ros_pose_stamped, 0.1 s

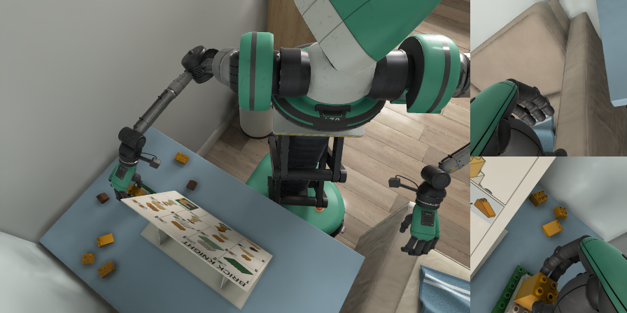R 237 -607 802, 1 1 -100, 86 -51 0, 30, tips 15 22 124, 23 67 126, 6 67 125, -10 43 56, -22 42 51. L 353 269 814, 16 -3 -99, -98 9 -17, 46, tips 15 -17 124, 21 -77 125, 4 -78 125, -12 -78 122, -27 -80 109. Base. Camera 591 -195 1782, -46 -7 -89, -7 100 -4
right_pose: {position: {x: 0.2372, y: -0.6075, z: 0.8017}, orientation: {x: -0.868, y: -0.496, z: -0.004, w: 0.002}}
right_gripper: {position: 0.0303}
right_thumb: {thumb_x: 0.0145, thumb_y: 0.0221, thumb_z: 0.1245}
right_index: {index_x: 0.0234, index_y: 0.0673, index_z: 0.1256}
right_middle: {middle_x: 0.0060, middle_y: 0.0674, middle_z: 0.1246}
right_ring: {ring_x: -0.0101, ring_y: 0.0427, ring_z: 0.0560}
right_little: {little_x: -0.0218, little_y: 0.0415, little_z: 0.0506}
left_pose: {position: {x: 0.3525, y: 0.2686, z: 0.8141}, orientation: {x: -0.673, y: 0.735, z: -0.067, w: 0.051}}
left_gripper: {position: 0.0456}
left_thumb: {thumb_x: 0.0149, thumb_y: -0.0168, thumb_z: 0.1242}
left_index: {index_x: 0.0209, index_y: -0.0772, index_z: 0.1254}
left_middle: {middle_x: 0.0041, middle_y: -0.0775, middle_z: 0.1249}
left_ring: {ring_x: -0.0124, ring_y: -0.0782, ring_z: 0.1217}
left_little: {little_x: -0.0275, little_y: -0.0797, little_z: 0.1093}
base: {forward: 0.0000, left: 0.0000, turn_left: 0.000}

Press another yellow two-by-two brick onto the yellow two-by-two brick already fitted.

right_pose: {position: {x: 0.2372, y: -0.6074, z: 0.8013}, orientation: {x: -0.868, y: -0.496, z: -0.005, w: 0.002}}
right_gripper: {position: 0.0367}
right_thumb: {thumb_x: 0.0145, thumb_y: 0.0176, thumb_z: 0.1245}
right_index: {index_x: 0.0234, index_y: 0.0733, index_z: 0.1256}
right_middle: {middle_x: 0.0060, middle_y: 0.0734, middle_z: 0.1246}
right_ring: {ring_x: -0.0106, ring_y: 0.0422, ring_z: 0.0565}
right_little: {little_x: -0.0216, little_y: 0.0410, little_z: 0.0521}
left_gripper: {position: 0.0458}
left_thumb: {thumb_x: 0.0148, thumb_y: -0.0165, thumb_z: 0.1243}
left_index: {index_x: 0.0209, index_y: -0.0777, index_z: 0.1251}
left_middle: {middle_x: 0.0041, middle_y: -0.0781, middle_z: 0.1252}
left_ring: {ring_x: -0.0124, ring_y: -0.0783, ring_z: 0.1216}
left_little: {little_x: -0.0274, little_y: -0.0797, little_z: 0.1093}
base: {forward: 0.0000, left: 0.0003, turn_left: 0.000}
